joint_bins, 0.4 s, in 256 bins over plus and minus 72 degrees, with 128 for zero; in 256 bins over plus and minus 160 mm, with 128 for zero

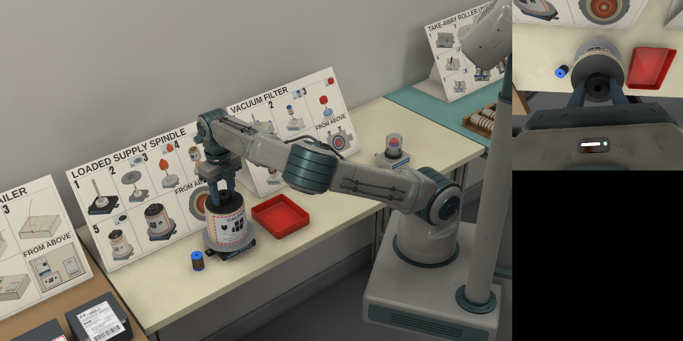R joints -53 58 -80 94 58 80 171, 588 66 169, 0 0 -100, -43 -90 0, 43. Torso joints 545. Base. Camera -47 1205 1133, 35 -75 -56, -92 -37 -8

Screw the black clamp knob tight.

128 128 128 128 128 128 127 124 128 128 128 128
